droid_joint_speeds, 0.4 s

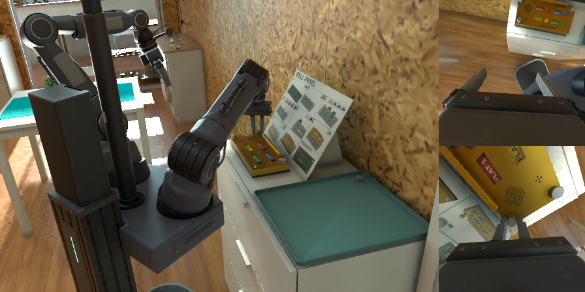R joints -15 72 16 45 -35 75 -170, 622 9 863, 0 0 -100, -41 91 0, 22. L joints 1 -16 13 111 -11 72 -19, 336 213 1123, 27 -15 -95, -50 -86 0, 110. Torso joints 486. Base. Camera -556 -875 1493, 66 62 -43, 66 -75 -7

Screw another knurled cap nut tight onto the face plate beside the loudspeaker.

[-0.04, -0.01, -0.12, 0.00, 0.11, -0.02, 0.72, 1.00, 0.00, 0.00, 0.00, 0.00, 0.00, 0.00, 0.00, 0.00, 0.000, 0.000, 0.000, 0.000]
